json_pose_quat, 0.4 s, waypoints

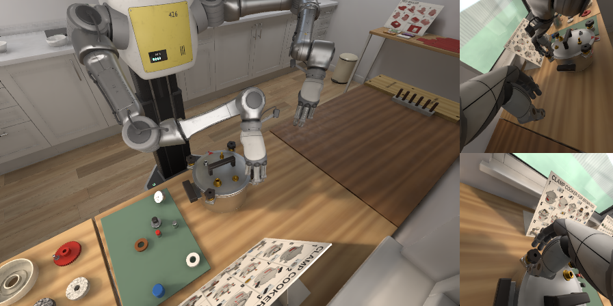R 659 8 160, 0 1 -100, 85 -53 0, 41, tips 14 22 134, 26 78 135, 7 80 135, -11 44 69. L 603 272 231, 0 0 -100, -57 82 0, 32, tips 15 -27 135, 26 -74 136, 7 -75 136, -11 -43 71. Base. Camera 956 -342 703, -55 44 -71, 61 79 2
{"right": {"position": [0.659, 0.008, 0.160], "rotation": [0.003, -0.875, -0.484, -0.001], "gripper": 0.041, "thumb": [0.014, 0.022, 0.134], "index": [0.026, 0.078, 0.135], "middle": [0.007, 0.080, 0.135], "ring": [-0.011, 0.044, 0.069]}, "left": {"position": [0.603, 0.272, 0.231], "rotation": [0.001, 0.301, -0.954, 0.002], "gripper": 0.032, "thumb": [0.015, -0.027, 0.135], "index": [0.026, -0.074, 0.136], "middle": [0.007, -0.075, 0.136], "ring": [-0.011, -0.043, 0.071]}, "base": [0.000, 0.000, 0.000]}

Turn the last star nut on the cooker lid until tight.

{"right": {"position": [0.659, 0.008, 0.161], "rotation": [0.003, -0.705, -0.709, 0.000], "gripper": 0.040, "middle": [0.007, 0.079, 0.135], "ring": [-0.011, 0.044, 0.071]}, "left": {"position": [0.603, 0.272, 0.232], "rotation": [-0.001, 0.301, -0.954, 0.002], "thumb": [0.014, -0.027, 0.134], "middle": [0.007, -0.075, 0.135]}}
